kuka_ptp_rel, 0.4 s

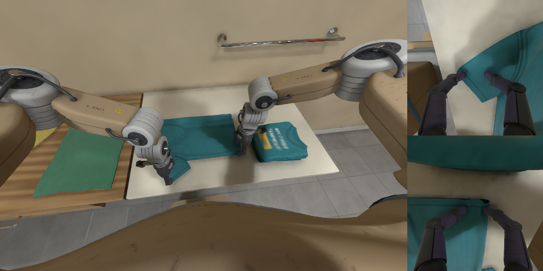R joints 89 23 -116 100 -64 -6 -14, 358 -202 817, 0 0 -100, -100 0 0, 34, tips 0 -25 146, 0 25 147. L joints 87 6 -115 110 -67 -13 13, 274 107 818, 0 0 -100, 100 1 0, 33, tips 0 25 146, 0 -25 147. Torso joints 523. Base. Head -7 57. Camera 89 -9 1379, 53 -7 -84, -12 -99 0

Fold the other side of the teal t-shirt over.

R: PTP_REL {A1 -0.36, A2 -0.06, A3 -0.14, A4 -0.41, A5 0.27, A6 -0.19, A7 -0.33}
R: GRIP(34.2)
L: PTP_REL {A1 -0.43, A2 -0.18, A3 -0.22, A4 -0.32, A5 0.16, A6 -0.36, A7 -0.13}
L: GRIP(33.6)
